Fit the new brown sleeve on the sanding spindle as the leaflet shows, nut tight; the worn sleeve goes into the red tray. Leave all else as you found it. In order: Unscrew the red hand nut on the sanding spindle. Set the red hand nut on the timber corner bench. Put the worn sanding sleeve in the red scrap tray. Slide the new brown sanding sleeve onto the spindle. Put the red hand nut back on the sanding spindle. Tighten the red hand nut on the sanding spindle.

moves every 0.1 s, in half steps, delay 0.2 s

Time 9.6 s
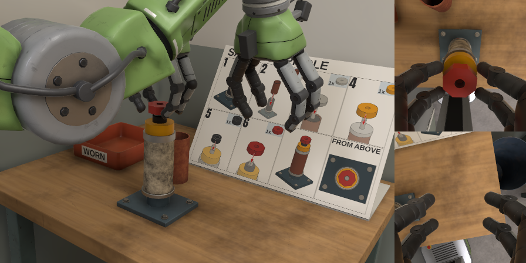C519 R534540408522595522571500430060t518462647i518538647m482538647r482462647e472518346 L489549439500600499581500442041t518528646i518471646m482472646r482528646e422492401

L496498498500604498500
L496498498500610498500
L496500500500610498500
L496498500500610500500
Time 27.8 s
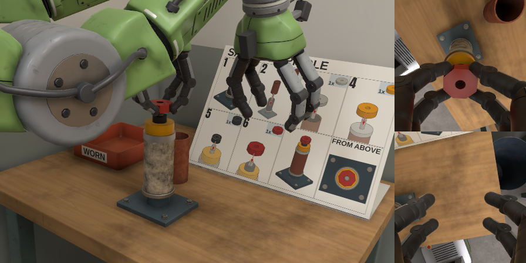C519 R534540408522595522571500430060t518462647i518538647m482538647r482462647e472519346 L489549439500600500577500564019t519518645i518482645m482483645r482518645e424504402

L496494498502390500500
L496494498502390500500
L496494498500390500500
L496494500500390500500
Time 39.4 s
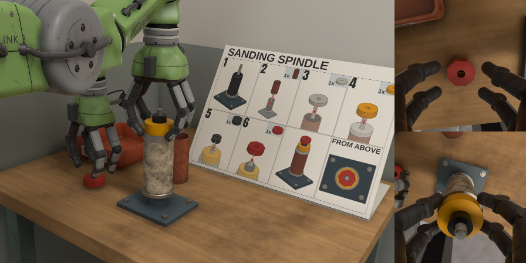C519 R489560439500600500595500468039t519473646i518528646m482526646r482472646e464515367 L454582459503600503571500429058t518538646i518463646m482463646r482537646e396519402

Rt500513496i500478493m500480494r500521493 L468418521520492482500
Rt500514496i500477493m500479493r500522493 L476438516516492486500e475510487
Rt499514495i500475491m500478492r500523492 L485466509
Rt499515495i500474491m500477492r500524492 L494486503
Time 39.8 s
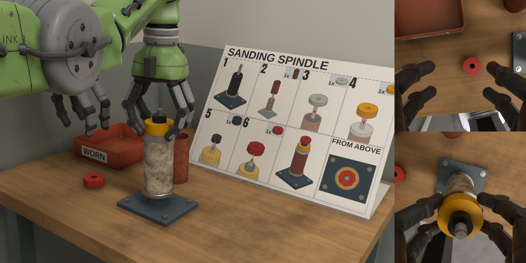C519 R489560439500600500595500468038t519474646i518528646m482526646r482473646e464515368 L449564464515597518574500433062t519539647i518461647m482461647r482539646e388520397

Rt499516494i500473490m500476491r500525491 L498496500500500500500
Ri500472490m500474491r500527491
Rt499518494i500471489m500473490r500528490
Ri500470488m500472489r500529489
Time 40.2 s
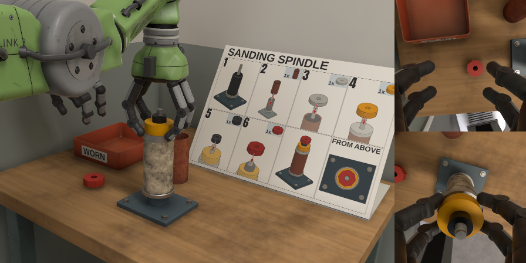C519 R489560439500600500595500468037t519474645i518528646m482526646r482474646e464515368 L448561465517597520575500434062t519539647i518461647m482461647r482539646e387520397

Rt499519493i500468487m500471488r500530488
Rt499520493i500467487m500470488r500531488 L500500500
Rt499521492i500466486m500469487r500532487 L502500500
Rt499522492i501465485m501468486r501533486
Ri501464485m501467486r501534486
hold
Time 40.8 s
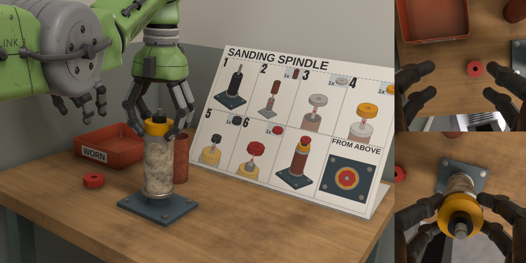C519 R489560439500600500595500468037t519475645i518527646m482526645r482474646e464515368 L448561466517597520575500434062t519539647i518461647m482461647r482539646e388520397

hold
R498480498
R496462498
R496448500
R496448498
R496446498
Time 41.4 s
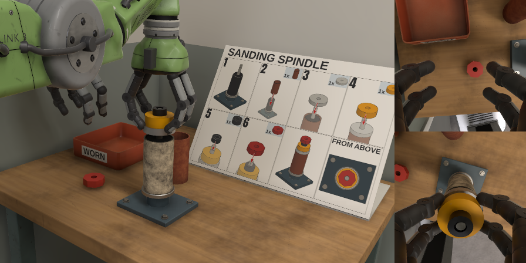C519 R489555439500600500595500468037t519475645i518527646m482526645r482474646e464512368 L448561466517597520575500434062t519539647i518461647m482461647r482539646e388520397

R498444496 L500494496
R511440489500504500500 L516478486500504498500
R529440477500510500500 L535460471502510498500
R552462461498516500500 L554442461502514498500
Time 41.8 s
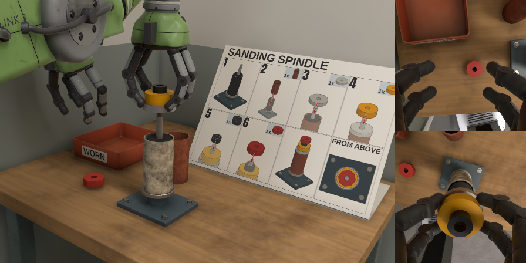C519 R490544438500600500594500467037t519475645i518527646m482525645r482474646e465504368 L450559465518596519575500434062t519539647i518461647m482461647r482539646e388519397

R572486449498520500500 L569436453502516498500
R580500444500522500500i501465484m501468486r501534485 L576438449502518496500
R580504444500522500500 L580448446502520496500
R578504446498522498500i501465484m501468486r501534485 L584462444503520494500
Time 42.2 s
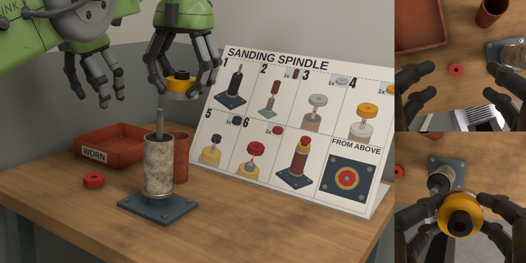C519 R503539429500600500589500455036t519475645i518527646m482525645r482474646e469501364 L463547456521596519567500426062t519539647i518461647m482461647r482539646e394513396

R578502446498522498500i501465484m501468486r501534485 L584476442503520494500
R576502445500524498500i501465484m501468486r501534485 L582496442503522494500
R574502447500522500500i501465484m501468486r501534485e528482479 L578516446505520494500e539510488
R563502454500518500500i501465484m501468486r501534485e524478484 L554548461502514496500
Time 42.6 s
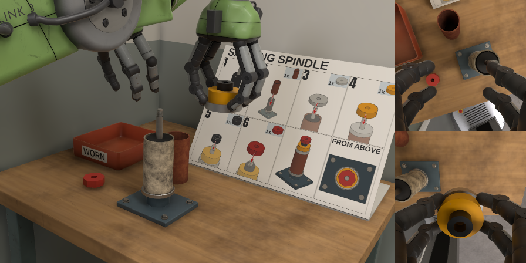C519 R520540418500600500581500441036t519475645i518527646m482525645r482474646e476502359 L481542444527595518555500417062t519539647i518461647m482461647r482539646e403509393

R548500465500514498500i501465484m501468486r501534485 L526576479
R522498480498508498500i501465484m501468486r501534485 L505594492500502498500
Ri501465484m501468486r501534485 L496590500t499497500i500503500m500503500r500497500
Ri502465484m502468486r502534485 L492574501t499491500i500508500m500508500r500492500
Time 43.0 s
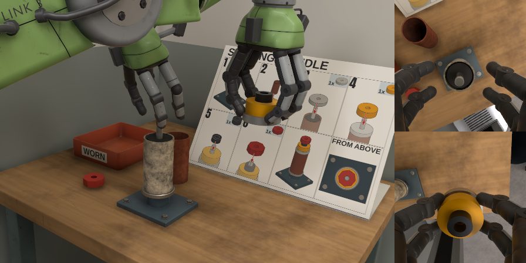C519 R531541411500600500574500433036t519475645i518527646m482525645r482474646e479499356 L490556438529594517550500413062t519539647i518461647m482461647r482539646e406516391

R496498500i502465485m502468486r502534485 L492552499t500488500i500512500m500512500r500488500
Ri502465485m502468486r502534485 L496526500t500488500i500512500m500512500r500488500
Ri502465484m502468486r502534485 Lt500496499i500505499m500505499r500495499
Ri502465484m502468486r502534485 Lt500489496i500516495m500516495r500485495
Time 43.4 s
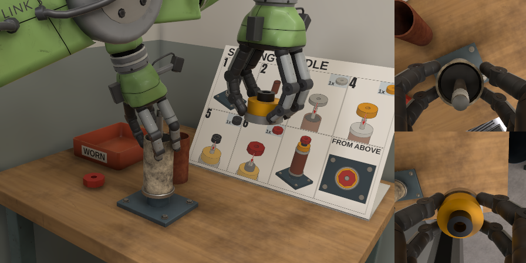C519 R530541411500600500574500433036t519475645i518527646m482525645r482474646e480499356 L489568439529594517550500413041t518528647i518471647m482470647r482529647e404521390

Ri502465484m502468486r502534485 L496500498t500480492i500529489m500530489r500472489
Ri502465485m502468486r502534485 Lt500475490i500535485m500536485r500465485
Ri502465485m502468486r502534485 Li500535485
Ri502465484m502468486r502534485 Li500534486
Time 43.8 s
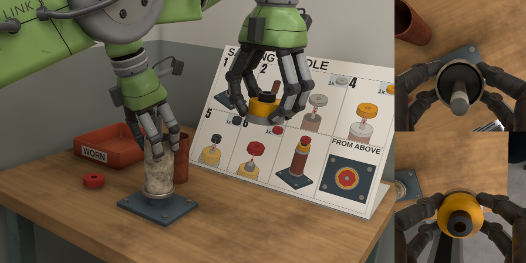C519 R531541411500600500574500433036t519475645i518527646m482525645r482474646e480499356 L489568439529594517550500413035t519525646i518474646m482473646r482526645e404521390

Ri502465484m502468486r502534485 Li500533486m500534486r500468487
Ri502465484m502468486r502534485 Lt499478491
Ri502465485m502468486r502534485
Ri502465485m502468486r502534485 L496494500
Ri502465484m502468486r502534485 L496468498
Ri502465484m502468486r502534485 L498440498
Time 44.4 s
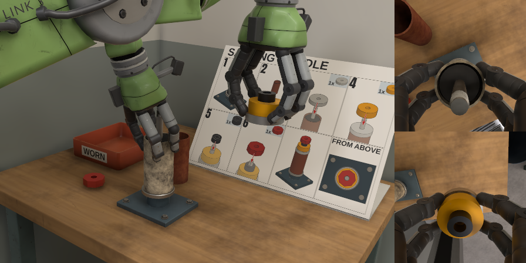C519 R531541411500600500574500433036t519475645i518527646m482525645r482474646e480499356 L489568439529594517550500413036t519525646i518474646m482473646r482526645e404521390

Ri502465485m502468487r502534485 L498416498
Ri502465485m502468487r502534485 L498408498
Ri502465484m502468486r502534485 L498402498
Ri502465484m502468486r502534485 L498402500
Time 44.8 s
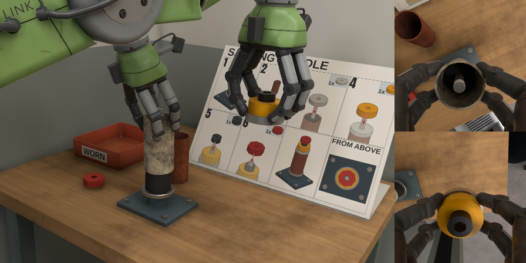C519 R530541411500600500574500433036t519475645i518527646m482525645r482474646e479499356 L489554438529594517550500413036t519525646i518474646m482473646r482526645e405515391

Ri502465485m502468487r502534485 L500398500
Ri502465485m502468487r502534485 L496396504
Ri502465485m502468487r502534485 L484404520500496500500
Ri502465485m503468487r502534485 L471420543500490500500
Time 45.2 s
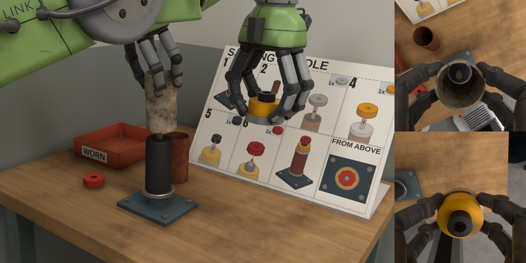C519 R531541411500600500574500433036t519475645i518527646m482525645r482474646e480499356 L489533439530594517550500413036t519525646i518474646m482473646r482526645e408504393

Ri503465485m503468487r503534485 L459454568500486500500e498470536
Ri503465485m503468487r503534485 L451484585500484500500e494488542
Ri503465485m503468487r503534485e504498502 L446506593500482502500e489500545
Ri503465485m503468487r503534485 L446512591500480500500
